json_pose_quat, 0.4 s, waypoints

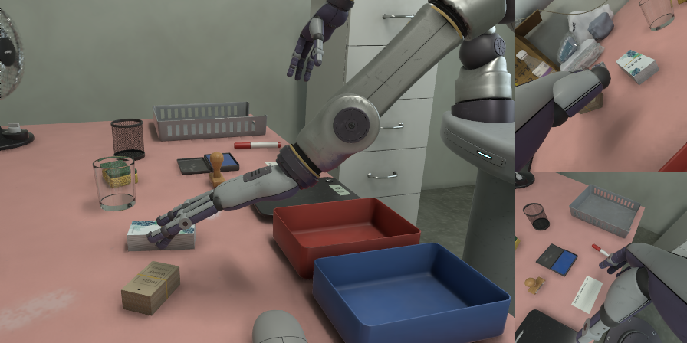R 530 -48 256, 25 40 -88, 27 -91 -33, 106, tips 16 -12 136, 28 115 137, 6 116 138, -18 116 134. L 710 439 44, 17 1 -99, -99 3 -17, 39, tips 62 -100 75, 33 -159 105, 5 -152 127, -22 -162 104. Camera 714 1030 373, -7 -94 -33, -100 7 1
{"right": {"position": [0.530, -0.048, 0.256], "rotation": [0.188, -0.964, -0.110, -0.152], "gripper": 0.106, "thumb": [0.016, -0.012, 0.136], "index": [0.028, 0.115, 0.137], "middle": [0.006, 0.116, 0.138], "ring": [-0.018, 0.116, 0.134]}, "left": {"position": [0.710, 0.439, 0.044], "rotation": [0.066, -0.694, 0.715, -0.054], "gripper": 0.039, "thumb": [0.062, -0.100, 0.075], "index": [0.033, -0.159, 0.105], "middle": [0.005, -0.152, 0.127], "ring": [-0.022, -0.162, 0.104]}}

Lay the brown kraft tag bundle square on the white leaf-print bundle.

{"left": {"position": [0.744, 0.437, 0.053], "rotation": [0.116, -0.646, 0.753, 0.051], "gripper": 0.038, "thumb": [0.063, -0.101, 0.076], "index": [0.034, -0.158, 0.105], "middle": [0.005, -0.152, 0.126], "ring": [-0.022, -0.162, 0.105]}}
